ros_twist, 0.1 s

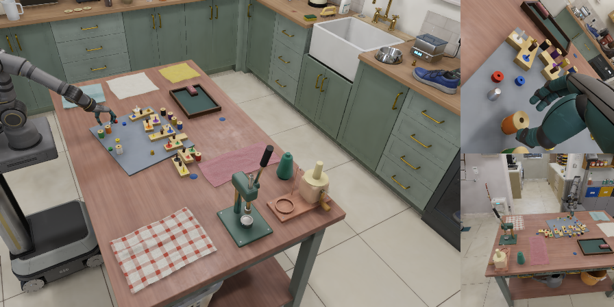R 424 -143 73, 1 0 -100, 100 -3 1, 37, tips 12 15 105, 20 64 105, 5 64 105. Base. Camera 243 -1625 1084, 39 65 -65, 88 -48 4

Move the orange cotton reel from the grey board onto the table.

twist: {linear: {x: 0.000, y: 0.000, z: 0.000}, angular: {x: 0.00, y: 0.00, z: 0.00}}
gripper: {position: 0.036}
thumb: {thumb_x: 0.000, thumb_y: 0.000, thumb_z: 0.000}
index: {index_x: 0.000, index_y: 0.000, index_z: 0.000}
middle: {middle_x: 0.000, middle_y: 0.000, middle_z: 0.000}
cmd_vel: {linear: {x: 0.000, y: 0.000}, angular: {z: 0.00}}
